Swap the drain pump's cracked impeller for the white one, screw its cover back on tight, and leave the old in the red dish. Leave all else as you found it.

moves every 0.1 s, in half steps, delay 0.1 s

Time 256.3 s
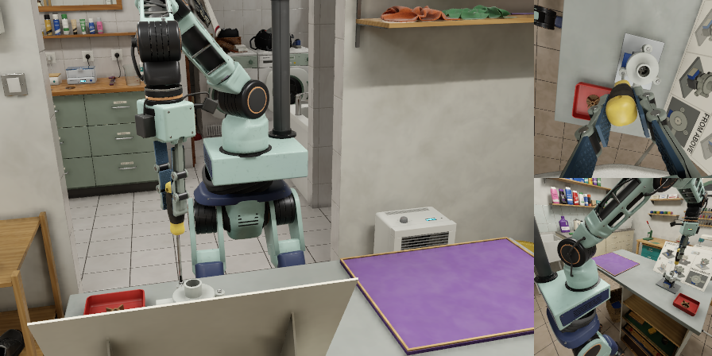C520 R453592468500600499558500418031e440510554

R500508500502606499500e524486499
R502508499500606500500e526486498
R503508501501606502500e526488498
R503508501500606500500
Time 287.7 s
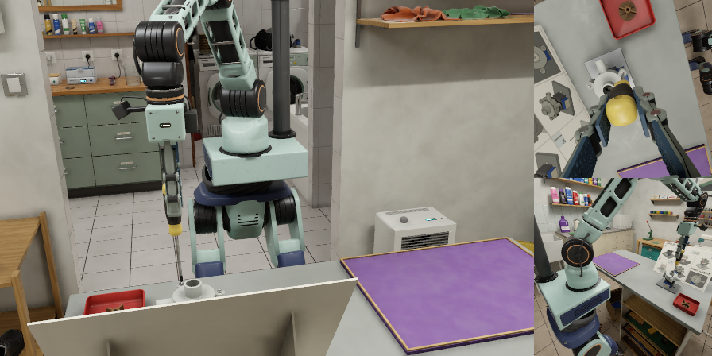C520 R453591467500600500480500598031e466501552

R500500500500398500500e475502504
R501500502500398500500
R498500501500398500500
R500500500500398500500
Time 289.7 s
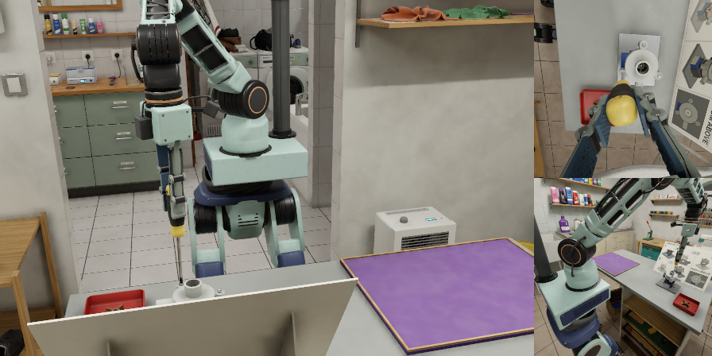C520 R453593467500600500551500414031e442509553

hold
R500506500
R502506499500508500500
R502506499500544500500
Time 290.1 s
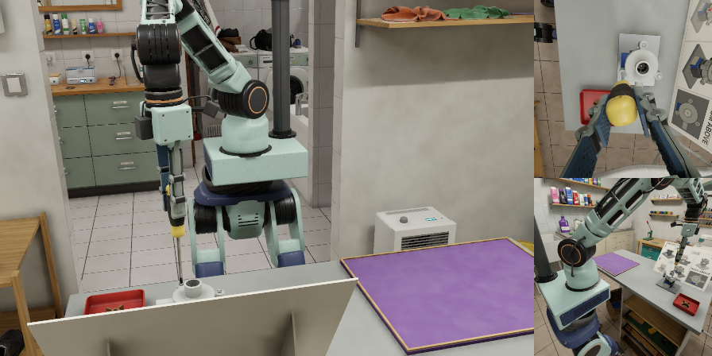C520 R453593467500600500551500414031e442509553

R500506500500582500500
R501506502500602500500
R503506501500606500500
R502506499500606500500
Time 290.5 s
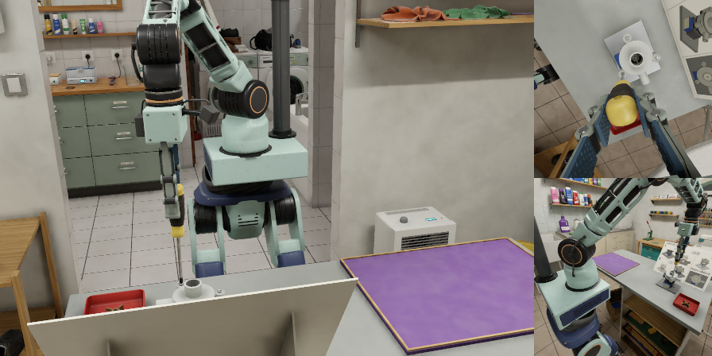C520 R453593468500600499494499400031e446506554

R502506499500606500500e521494496
R500506500500604500500
R500506500500604500500
R500506500500606500500
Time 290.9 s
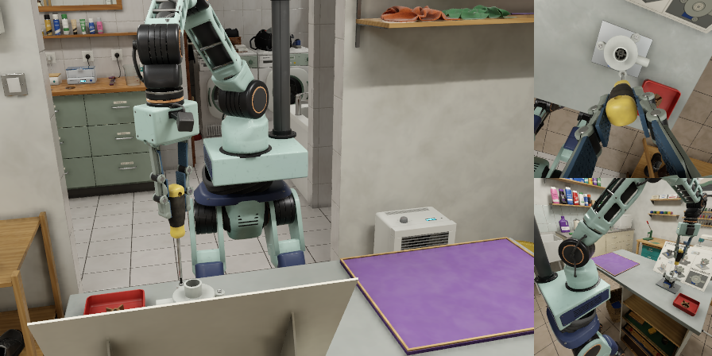C520 R453593468500600500426500433031e451504553

R502508499501606502500
R502508499500606500500
R500508500500604500500
R500508500500606500500e516496496
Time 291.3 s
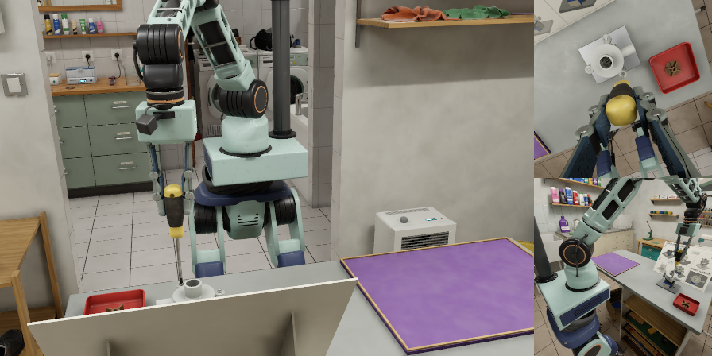C520 R453593468500600500400500505031e457503553

R500508500500606500500
R500508500500604500500
R500508500500606500500
R502508499503606501500
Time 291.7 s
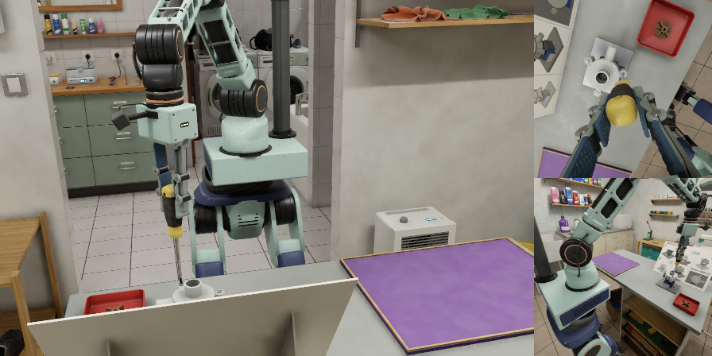C520 R453593468500600500433501574031e461502552

R502508499503606501500
R500508500500606500500
R501508502500602500500
R500508500502584499500
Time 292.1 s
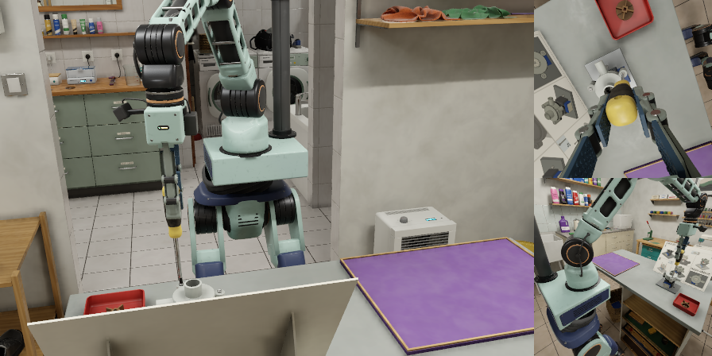C520 R453592467500600499504501600031e466501551

R500508500503568501500e507502496
R500508500501560502500
R500508500500560500500
R500508500502560499500
